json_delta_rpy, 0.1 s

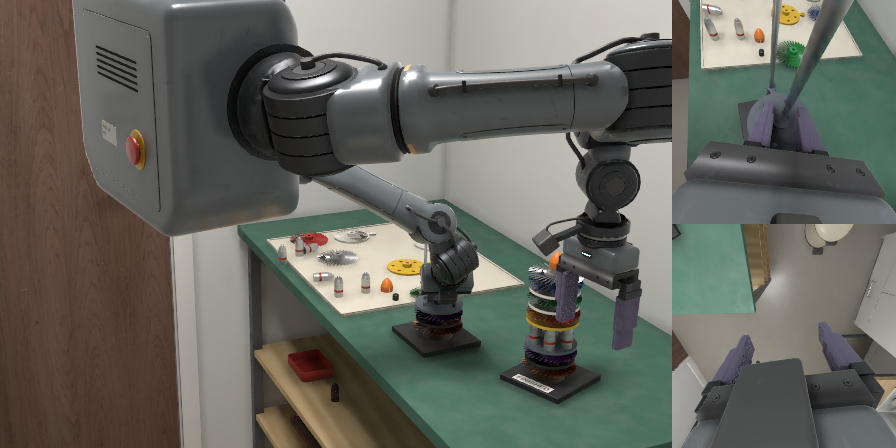R 463 -266 309, 0 0 -100, 0 -100 0, 94. L 652 306 103, 39 66 -64, 86 -50 1, 30. Base. Camera -500 -1142 893, 50 80 -33, 85 -53 0

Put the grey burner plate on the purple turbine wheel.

{"left": {"grip": 0.37}}
